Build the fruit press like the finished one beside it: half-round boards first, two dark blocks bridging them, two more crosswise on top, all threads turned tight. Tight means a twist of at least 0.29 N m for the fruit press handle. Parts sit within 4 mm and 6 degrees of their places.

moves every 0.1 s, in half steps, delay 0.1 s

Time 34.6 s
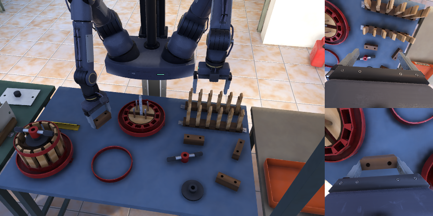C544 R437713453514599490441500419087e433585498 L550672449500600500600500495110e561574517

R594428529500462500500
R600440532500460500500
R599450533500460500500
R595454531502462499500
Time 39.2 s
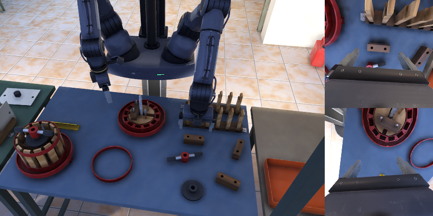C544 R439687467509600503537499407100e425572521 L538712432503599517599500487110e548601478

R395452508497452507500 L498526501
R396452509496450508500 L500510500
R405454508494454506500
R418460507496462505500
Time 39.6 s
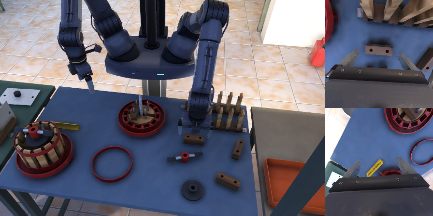C544 R418678468503600502566500425100e416571531 L538717432503599517599500487110e548603476

R440472504496472505500
R459482503498480504500
R479490502499490503500
R492494503
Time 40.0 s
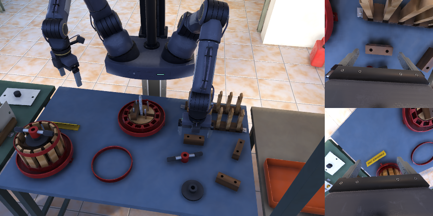C544 R406672469500600500579500439100e414571534 L538717432503599517599500487110e548603476

hold
hold
hold
hold
hold
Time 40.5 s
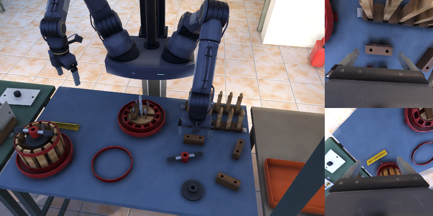C544 R406672469500600501579500439100e414571534 L538717432503599517599500487110e548603476

hold
R501500502
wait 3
R502498503 L499512503
L502526503
L502544503
L501550502500500500460
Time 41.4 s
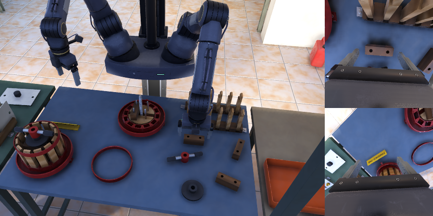C544 R406672469500600501579500439100e414571534 L538722432503599517599500487110e548606474

L501542502500500500460
L501528502498500501460
L501514502
L498504501500500500460
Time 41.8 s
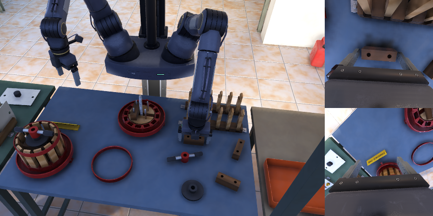C544 R406672469500600501579500439100e414571534 L538729432502599517599500487093e548611472

L500500500500500500460
R500500500500498500500 L500500500500500500490
L501500502500500500490
R501498502 L501500502500500500490
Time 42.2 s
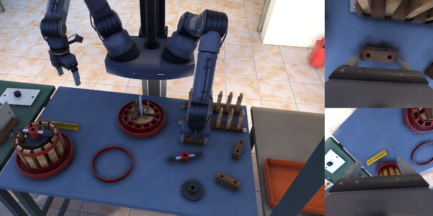C544 R406672469500600501579500439100e414571534 L538729432502599517599500487087e548611471

hold
hold
hold
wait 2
L498486504500498500500
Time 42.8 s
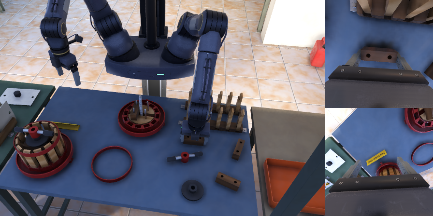C544 R406672469500600501580500439100e414571534 L538729432502599517599500487087e548611471

L491472508500492500500
L472462519500476500500
L452458532500458500500
L432452543500442500500
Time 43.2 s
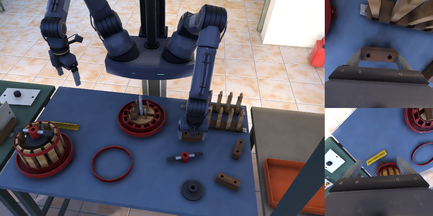C544 R406672469500600501580501439100e414571534 L531721436499599517600500508087e545605475

L418444550500430500500
L413442553500426500500
L413442553500426500500
L415442552500426500500
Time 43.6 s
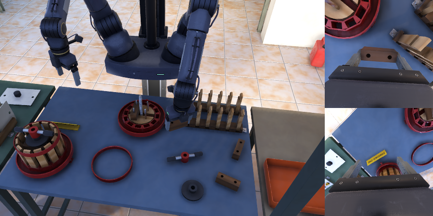C544 R406672469500600501580501439100e414571534 L515711445492599514586500551087e536592484

L416444551500426500500
L416442551501424502500
L419444552501426502500
L427450546500434500500
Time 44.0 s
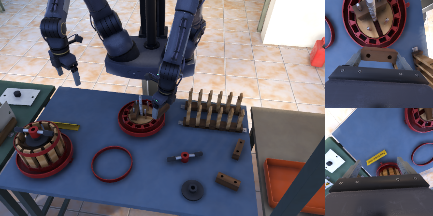C544 R406672469500600501580500439100e414571534 L498700455486599508549500587087e528582497

L436458540500444500500
L452478529500458500500
L468498521500468500500
L483516511500482500500
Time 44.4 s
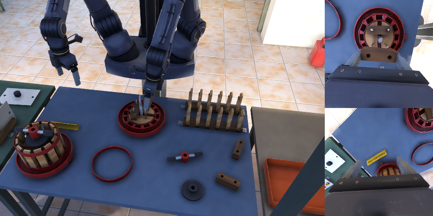C544 R406672469500600501580500439100e414571534 L487695462484599503518500598087e520578506

L494522506
L499516503
hold
hold
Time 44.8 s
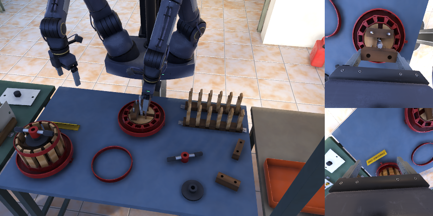C544 R406672469500600501580500439100e414571534 L486698462484599503515500599087e518579504

hold
L501504502
L498510501
L499514503
L501516502
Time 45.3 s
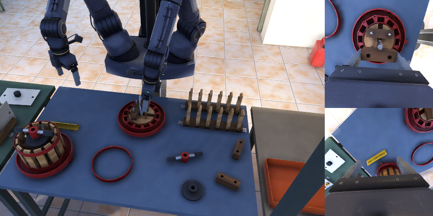C544 R406672469500600501580500439100e414571534 L486700462484599503516500599087e518580503

L501522502
L501528502
L501536502
L501544502
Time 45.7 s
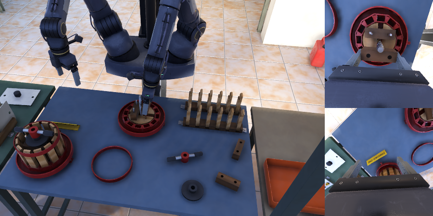C544 R406672469500600501580500439100e414571534 L486706462484599503515500599087e516583499

L502546503
L501544502
L501530502
L501518502
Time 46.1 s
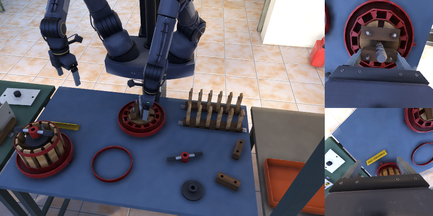C544 R406672469500600501580500439100e414571534 L486715462484599503516500599087e514588494

hold
hold
L503500501
hold
L503500501500500500513
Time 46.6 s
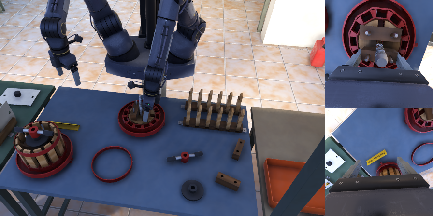C544 R406672469500600501580500439100e414571534 L486716462484599503515500599087e514589493

L501500502
hold
hold
hold
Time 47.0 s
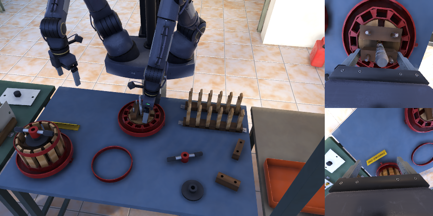C544 R406672469500600501580500439100e414571534 L486716462484599503515500599100e514589493

hold
L501496502
L501484502
L503464501
L513434498
L525412491500502500510
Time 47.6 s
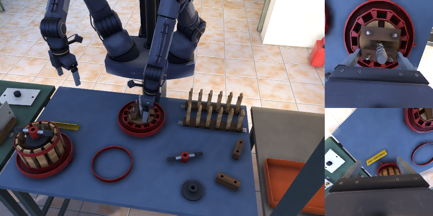C544 R406672469500600501580500439100e414571534 L486711462484599503516500599100e516585497

L550416481499504498500
L574432470498508497500
L594462461499508496500
L603486456499510496500
